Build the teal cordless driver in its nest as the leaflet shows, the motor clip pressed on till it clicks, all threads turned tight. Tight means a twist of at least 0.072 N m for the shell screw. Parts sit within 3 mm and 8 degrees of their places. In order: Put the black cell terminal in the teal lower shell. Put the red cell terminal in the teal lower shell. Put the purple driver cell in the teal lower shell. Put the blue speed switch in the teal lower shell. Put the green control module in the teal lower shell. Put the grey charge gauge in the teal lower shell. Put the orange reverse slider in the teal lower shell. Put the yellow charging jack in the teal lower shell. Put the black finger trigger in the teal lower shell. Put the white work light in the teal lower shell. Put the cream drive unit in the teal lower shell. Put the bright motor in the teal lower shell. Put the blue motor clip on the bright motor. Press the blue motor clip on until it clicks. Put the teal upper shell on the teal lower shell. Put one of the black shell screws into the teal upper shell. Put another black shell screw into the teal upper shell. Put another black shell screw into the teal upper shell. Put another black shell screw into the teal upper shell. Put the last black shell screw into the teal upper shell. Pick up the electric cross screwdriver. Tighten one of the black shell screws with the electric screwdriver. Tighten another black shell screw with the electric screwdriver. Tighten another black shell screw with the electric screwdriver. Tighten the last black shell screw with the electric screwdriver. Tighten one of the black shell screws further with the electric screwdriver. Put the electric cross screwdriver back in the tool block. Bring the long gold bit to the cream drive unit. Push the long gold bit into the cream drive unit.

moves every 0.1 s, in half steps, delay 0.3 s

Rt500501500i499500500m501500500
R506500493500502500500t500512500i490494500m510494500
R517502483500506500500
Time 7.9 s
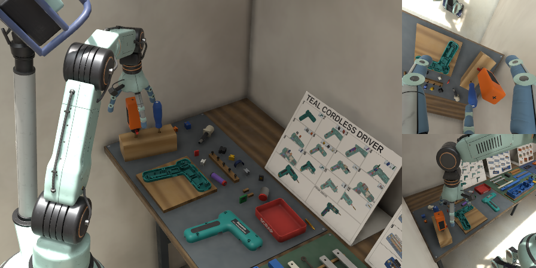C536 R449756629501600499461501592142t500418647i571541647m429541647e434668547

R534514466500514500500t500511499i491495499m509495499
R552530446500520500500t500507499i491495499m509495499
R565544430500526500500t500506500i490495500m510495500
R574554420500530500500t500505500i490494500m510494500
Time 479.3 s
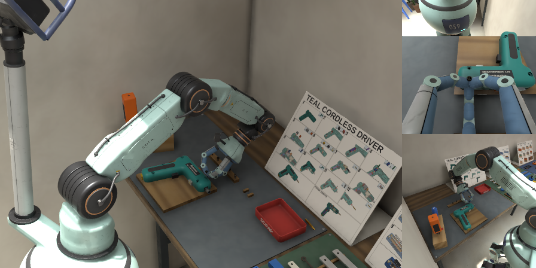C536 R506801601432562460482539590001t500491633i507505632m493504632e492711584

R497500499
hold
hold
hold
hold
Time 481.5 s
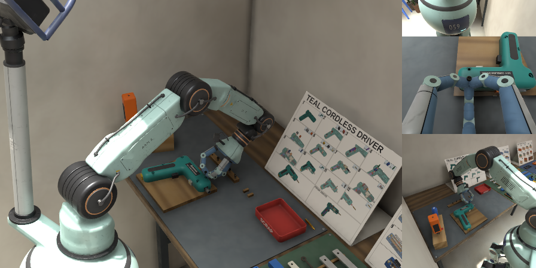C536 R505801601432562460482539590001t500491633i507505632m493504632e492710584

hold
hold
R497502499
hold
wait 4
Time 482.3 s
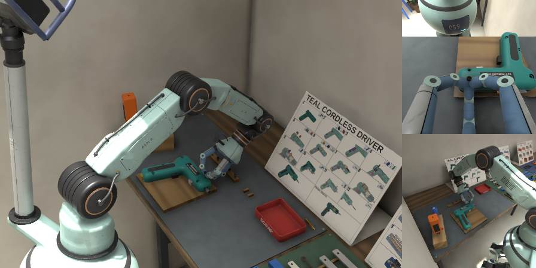C536 R505801601432562460482539590001t500491633i507505632m493504632e491710584

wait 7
R497498499
hold
hold
hold
hold
hold
hold
R497502499
hold
hold
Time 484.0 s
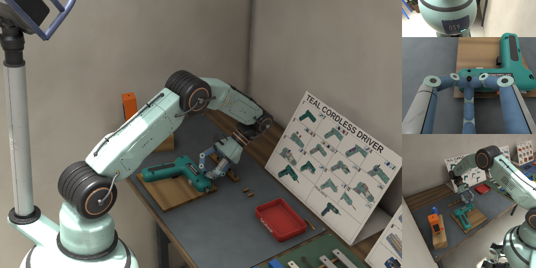C536 R504801601432562460482539590001t500491633i507505632m493504632e491709583

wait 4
R499500498
hold
hold
hold
R498502501
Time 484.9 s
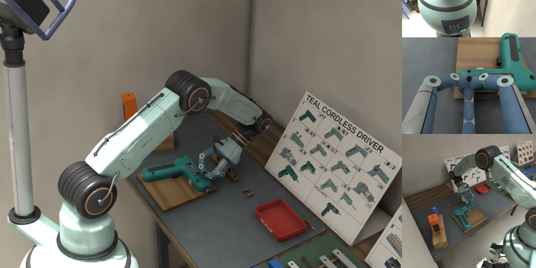C536 R504801600432562460482539590001t500491633i507505632m493504632e491709583

hold
R500500500
hold
hold
R500500500497500503500
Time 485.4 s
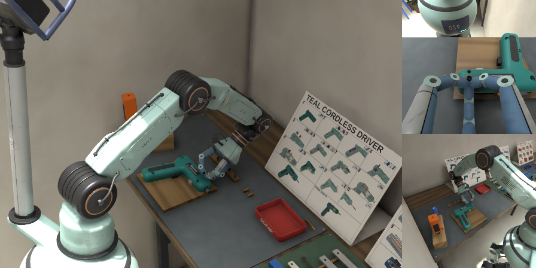C536 R504801600432562460482539590001t500491633i508505632m493504632e491709583

R503500501496500506500
R505500502495500508500
R505500502495500508500
R503500501495500508500
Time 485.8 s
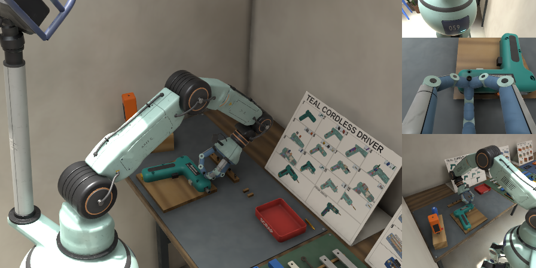C536 R504801600432561460482540590001t500491633i508505632m493504632e491710584

R501500502496500506500
R501500502497500503500
hold
hold
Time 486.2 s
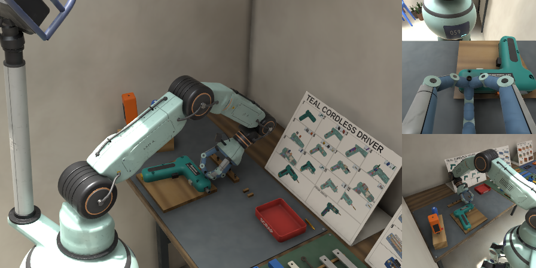C536 R505801601428555457479542588001t500491633i508505632m493504632e493715585

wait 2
R500502500
hold
R500502500
hold
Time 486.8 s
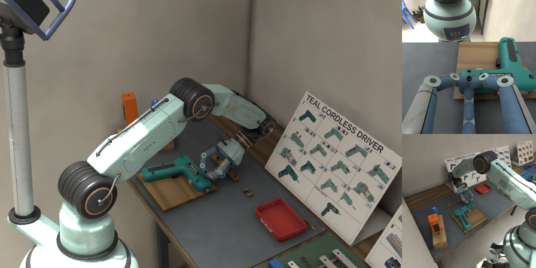C536 R505801601427553457479543588001t500491633i508505632m493504632e494716585

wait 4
R500502500501500502500
hold
hold
hold
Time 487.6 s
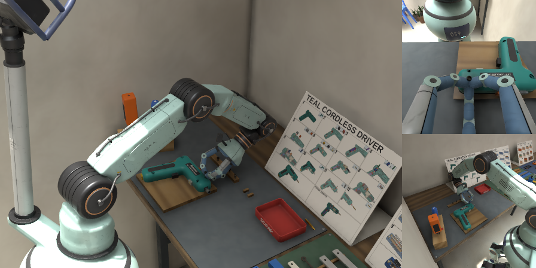C536 R505801601427553457479543588001t500491633i508505632m493504632e494716585

hold
hold
hold
R500502500
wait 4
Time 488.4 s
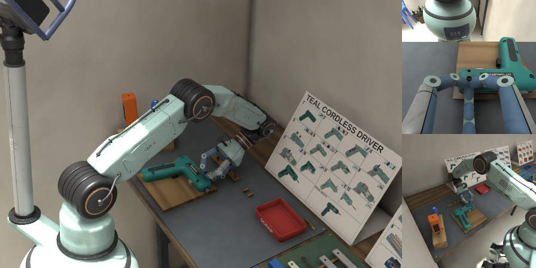C536 R505801601427553457479542588001t500491633i508505632m493504632e494717585

hold
hold
R500502500
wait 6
R500502500
hold
hold
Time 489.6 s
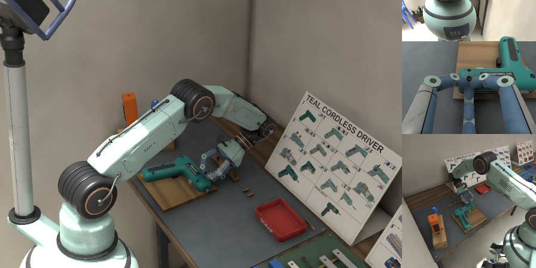C536 R505802601427553457479542588001t500491633i508505632m493504632e494717585

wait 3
R500500500499500498500
R502498499
hold
hold
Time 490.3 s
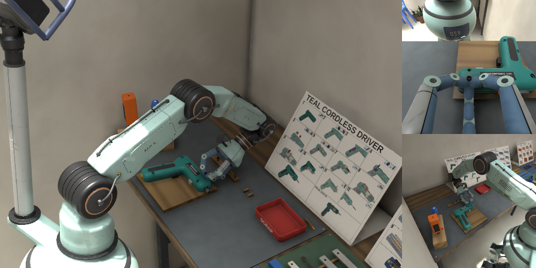C536 R505802601427553457479542588000t500491633i508505632m494504632e494717585

hold
hold
hold
R501500502
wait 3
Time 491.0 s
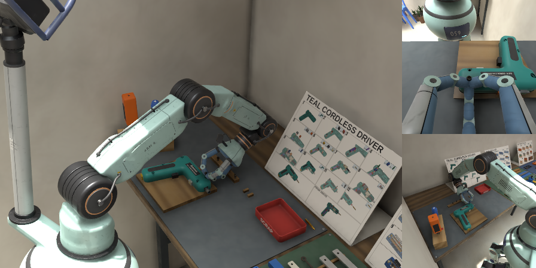C536 R505802601427553457479543588001t500491633i508505632m494504632e494717585

hold
hold
hold
R501500502
R503500501
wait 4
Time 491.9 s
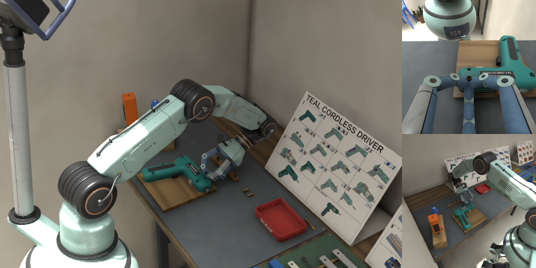C536 R505802601427553457479543588001t500491633i508505632m494504632e494717585

hold
hold
R497500499
hold
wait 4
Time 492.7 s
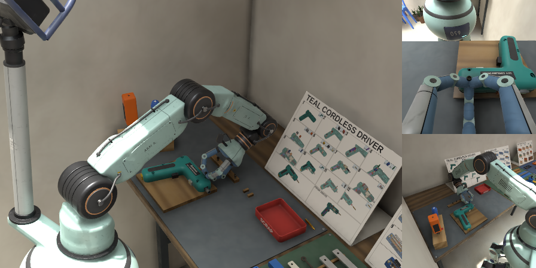C536 R505802601427553457479543588001t500491633i508505632m494504632e494717585

R500500500501500502500
R500502500
hold
hold
Ri497499497
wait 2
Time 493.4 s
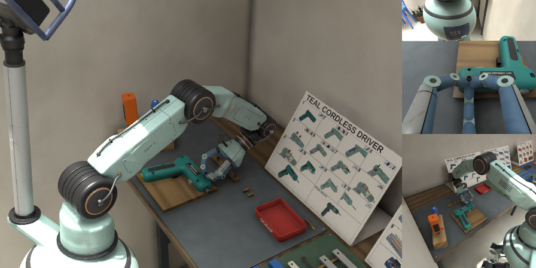C536 R505802601427553457479542588001t500491633i508505632m494504632e494718585

hold
R500502500
hold
hold
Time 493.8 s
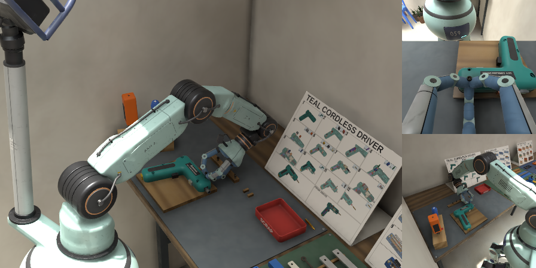C536 R505802601427553457479542588001t500491633i508505632m494504632e494718585

hold
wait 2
R500498500
hold
R500498500
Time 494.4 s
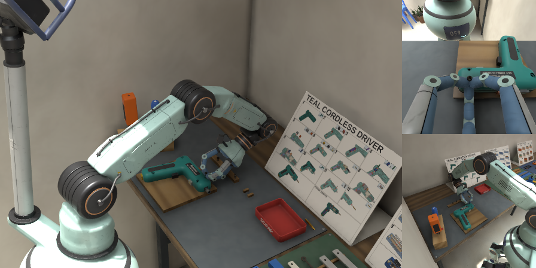C536 R505802601427553457479542588001t500491633i508505632m494504632e494718585

hold
hold
hold
hold
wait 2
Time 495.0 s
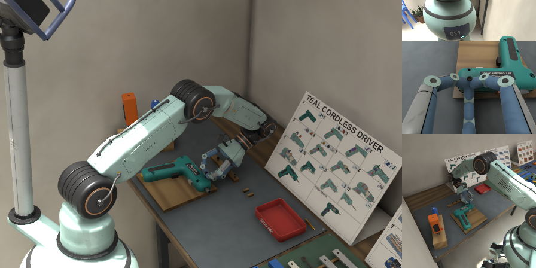C536 R505802601427553457479542588001t500492633i508505632m494504632e494718585

R501500497
hold
R500500500
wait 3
R502500499501500497500
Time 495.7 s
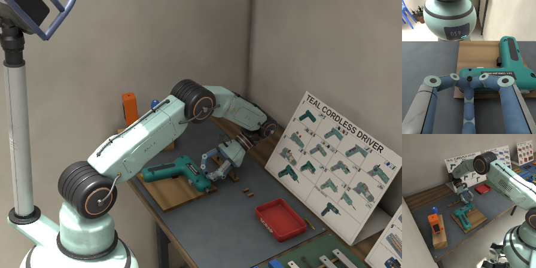C536 R505802601427553457479542588001t500492633i508505632m494504632e494717585

R501500497
R499500498500500500500
R500500500
hold
hold
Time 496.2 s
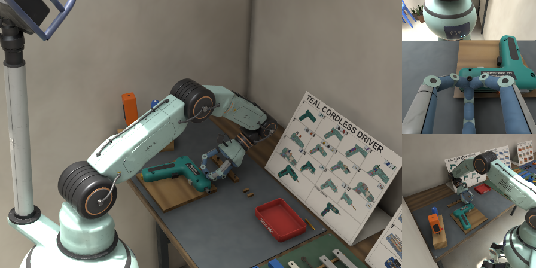C536 R505802601427554457479542588001t500492633i508505632m494504632e494717585

hold
hold
R501500497
hold
hold
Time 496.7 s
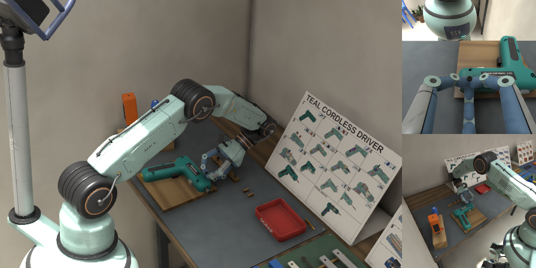C536 R505802601427553457479542588001t500492633i508505632m494504632e494717585

hold
hold
hold
R497500503
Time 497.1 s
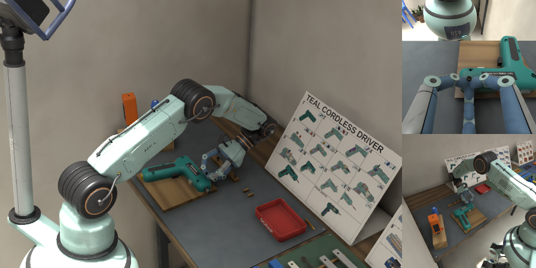C536 R505802600427553457479542588001t500492633i508505632m494504632e494717585

R496500506
hold
hold
hold
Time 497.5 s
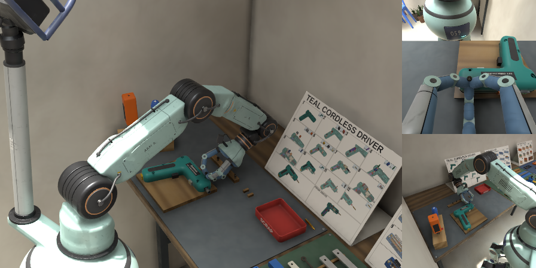C536 R505802601427553457479542588001t500492633i508505632m494504632e494717585

hold
hold
hold
R497498499
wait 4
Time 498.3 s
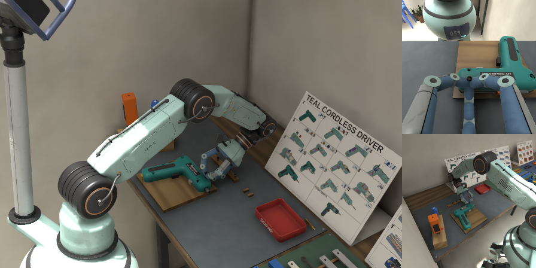C536 R505802601427553457479542588001t500492633i508505632m494504632e494717585

hold
hold
R499500498
hold
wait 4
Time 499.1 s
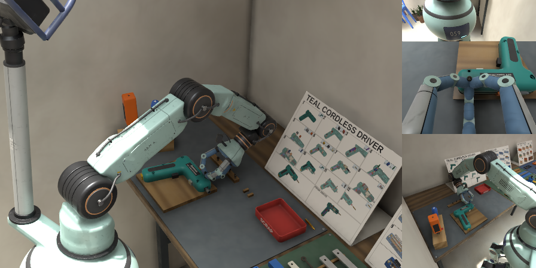C536 R504801601427553457479542588001t500492633i508505632m494504632e494716585

R498500501
R497500499
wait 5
R503502501
R503502503
R503502503
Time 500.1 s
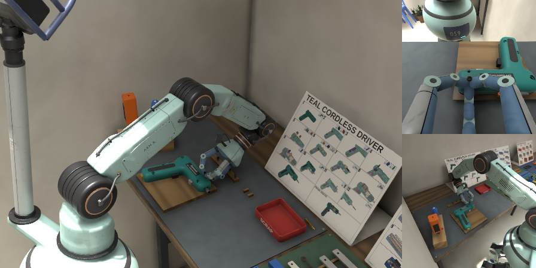C536 R504801601427553457479542588001t500492633i508505632m494504632e494716585

hold
hold
hold
hold
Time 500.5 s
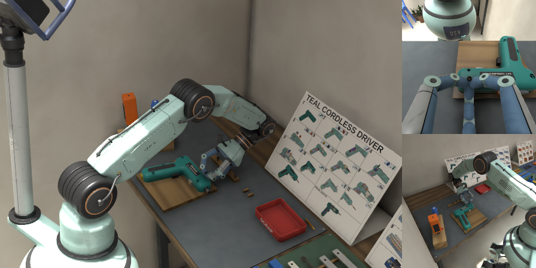C536 R505802601427553457479542588001t500492633i508505632m494504632e494717585

hold
hold
hold
R500502500
hold
R500500500
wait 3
R500502500
hold
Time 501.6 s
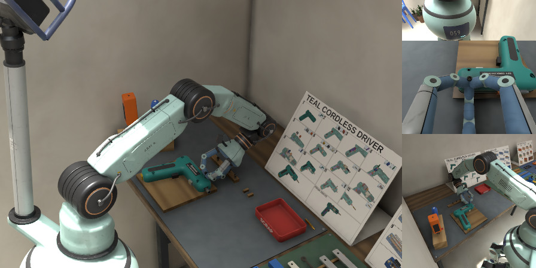C536 R505802601427553457479542588001t500492633i508505632m494504632e494717585

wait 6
R503502501
hold
hold
hold
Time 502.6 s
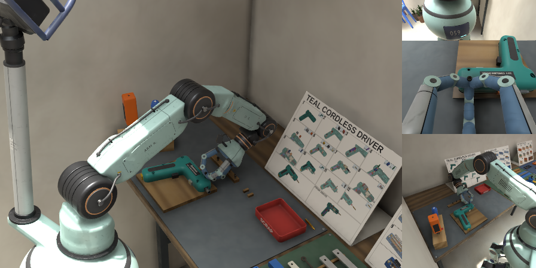C536 R505802601427553457479542588001t500492633i508505632m494504631e494717585

hold
hold
hold
hold
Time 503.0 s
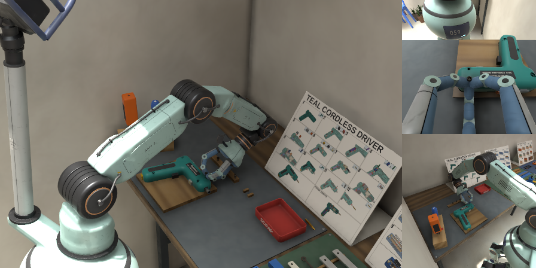C536 R505802601427553457479542588001t500492633i508505632m494504632e494718585

R503502501
hold
R500500500
hold
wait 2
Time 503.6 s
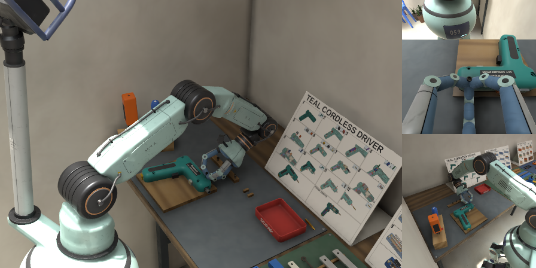C536 R505803601427553457479542588001t500492633i508505632m494504632e494718585

R500502500
hold
R500502500
hold
hold
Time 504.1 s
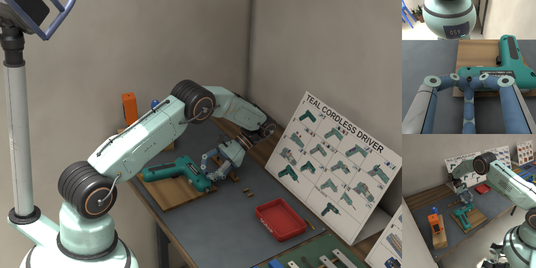C536 R505803601427553457479542588001t500492633i508505632m494504631e494718585

hold
hold
Ri498499499m501499499
Rt500499500i499500500m501500500
Rt500498500i502501500m498501500
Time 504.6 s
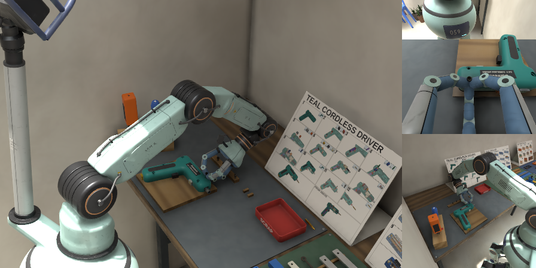C536 R505803601427553457479542588001t500492633i508505632m494504631e494718586

Rt500495500i504502500m496502500
Rt500495500m495503500
hold
Rm497502501
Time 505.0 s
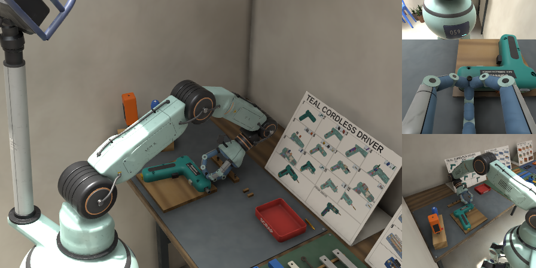C536 R505803601427553457479542588003t500490633i509506632m493504632e494718586

Ri501500500
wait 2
R505492502
R508484505
R514470508501500497500
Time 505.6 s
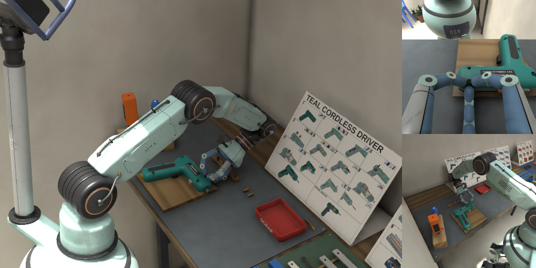C536 R505803601427553457479542588012t500486633i512507632m488507632e494718586

R519458510505500492500
R530466512514502475500
R541480512525502458500
R545488513530500450500
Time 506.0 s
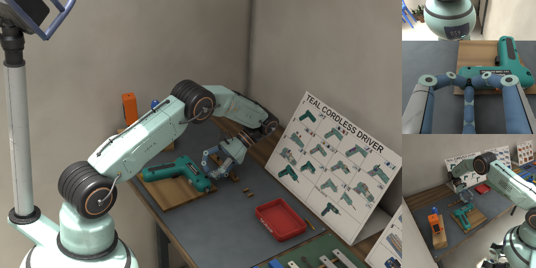C536 R507799602428554457479542588012t500486633i512507632m488507632e494717585

R546490514531500447500
R544492515531500447500
R544494513529500448500
R543496511530500450500
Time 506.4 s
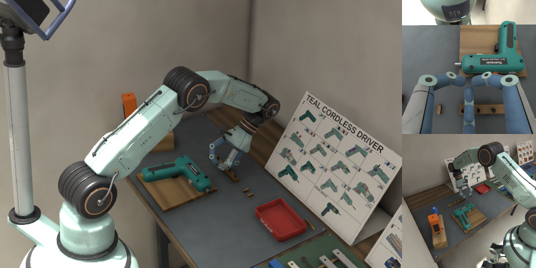C536 R516795605445577468490532594012t500486633i512507632m488507632e489702580

R541500512529500453500
R531510509522500462500
R520522507514500475500
R510524505508500486500
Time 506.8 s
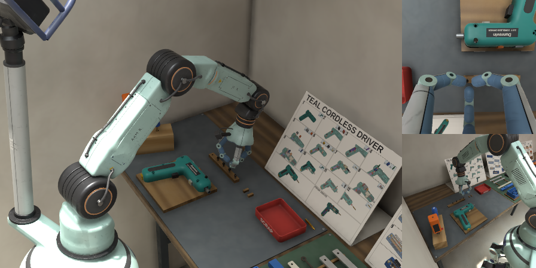C536 R526794609479597488498512599012t500486633i512507632m488507632e480686573

R504520500
hold
R500504500
hold
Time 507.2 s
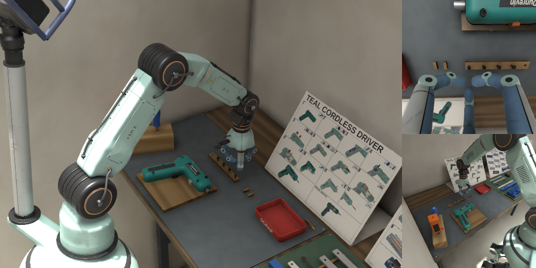C536 R532798611499600500499500600012t500486633i512507632m488507632e476681570

hold
Rt500504504i496498501m504497501
hold
Rt500505503i496498501
Rt500505501i496498501m504498501
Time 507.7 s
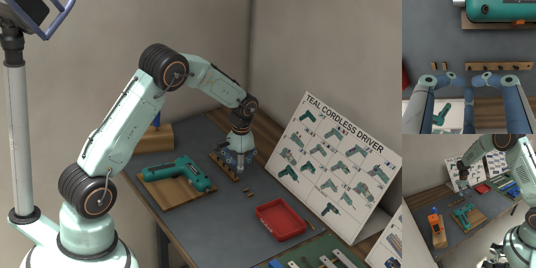C536 R532799611500600500499500600012t500486633i512507632m488507632e477682571

Ri496498501m504498501
Rt500502501i496498501m504498501
Ri497498501m503498501
Ri498498501m502499501
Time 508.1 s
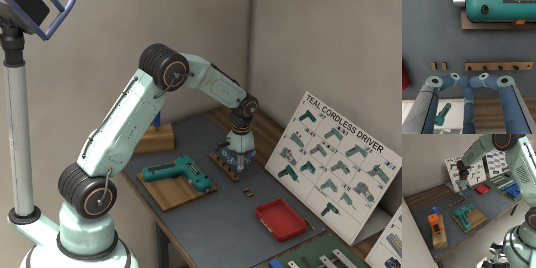C536 R532799611500600500499500600001t500492637i508505634m492504634e477682571

Rt500501500i499499502m501499502
Ri499500502m501500502
Ri500500502m500500502
Ri500501502m500501502
Ri501501502m499501502
Rt500501500i501501502m499501502
Rt500500501i502501502m499501502
Rt500498503i502501502m499501502
Rt500497504i502501502m498501502
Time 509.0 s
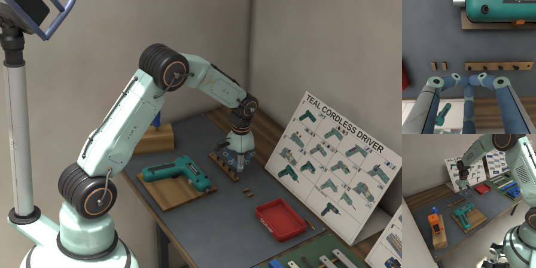C536 R532799611500600500499500600002t500492639i508505640m492505640e477682571

Rt500496504i502501502m498501502
Rt500496504i502501502m498501502
Rt500496503i502501502m498501502
Ri502501502m498501502
Ri502501502m498501502
Rt500499501
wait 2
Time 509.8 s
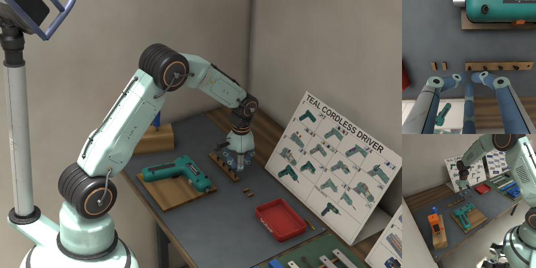C536 R532799611500600500499500600014t500485646i513508646m487508646e477682571

R497504499
R495508498
R490514495
R487520494
R490524495
R494522496
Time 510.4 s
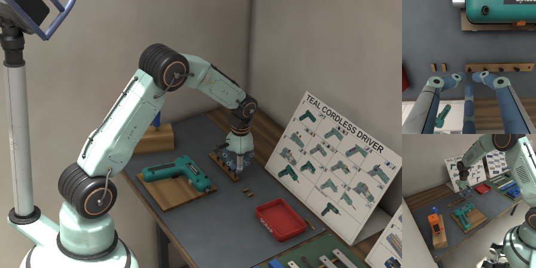C536 R531801610500600500499500600015t500484647i514508646m487508646e477682571

R497516499
R499510498
hold
R500502500
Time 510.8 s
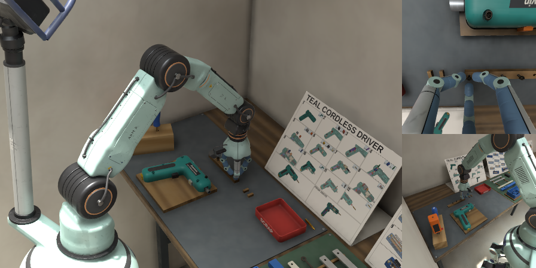C536 R529805609499600500499500600015t500484647i514508646m487508646e477683572

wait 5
Rt500506500i496497500m504497500
hold
Ri496498500
Ri497499500m502499500
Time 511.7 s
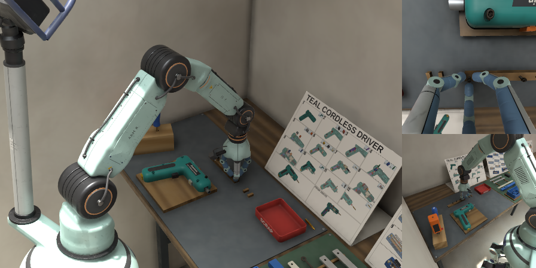C536 R529806609499600500499500600015t500484647i514508646m487508646e478684572

Rt500501499i496498500m503499500
Rt500502499i495497500m505498500
Rt500502498i494497498
Rt500503498i494497497m506498498
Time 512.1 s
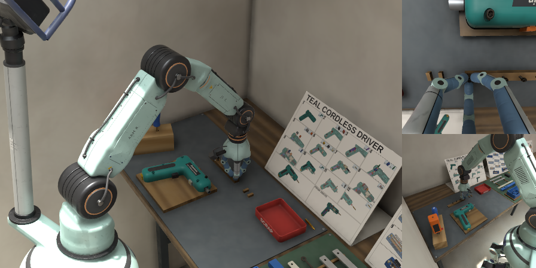C536 R529806609499600500499500600007t500490647i510506647m490506647e478684572

Rm507497497
Rt500504498i496498497m506498496
hold
hold
